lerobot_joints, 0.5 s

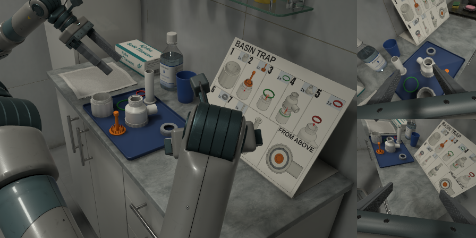R joints -30 59 76 133 -73 90 -20, 366 -478 221, 64 41 -65, 63 -76 14, 128. L joints 64 37 -47 129 -109 79 20, 563 38 182, 38 -63 -68, -86 -51 -1, 88. Torso joints 646. Base. Camera -131 -787 660, 66 52 -54, 63 -77 2
{"right_j1.pos": -29.9, "right_j2.pos": 58.6, "right_j3.pos": 76.2, "right_j4.pos": 133.1, "right_j5.pos": -72.7, "right_j6.pos": 89.8, "right_j7.pos": -19.8, "right_grip.pos": 100, "left_j1.pos": 64.1, "left_j2.pos": 37.1, "left_j3.pos": -47.1, "left_j4.pos": 128.8, "left_j5.pos": -108.7, "left_j6.pos": 79.0, "left_j7.pos": 20.2, "left_grip.pos": 69, "t1.pos": 646.2, "forward.pos": 0.0, "left.pos": 0.0, "turn_left.pos": 0.0}

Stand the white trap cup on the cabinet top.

{"right_j1.pos": -30.0, "right_j2.pos": 58.6, "right_j3.pos": 76.2, "right_j4.pos": 133.0, "right_j5.pos": -72.8, "right_j6.pos": 89.8, "right_j7.pos": -19.9, "right_grip.pos": 100, "left_j1.pos": 51.7, "left_j2.pos": 45.4, "left_j3.pos": -48.2, "left_j4.pos": 134.3, "left_j5.pos": -112.3, "left_j6.pos": 72.6, "left_j7.pos": 13.7, "left_grip.pos": 69, "t1.pos": 646.3, "forward.pos": 0.0, "left.pos": -0.1, "turn_left.pos": 0.0}
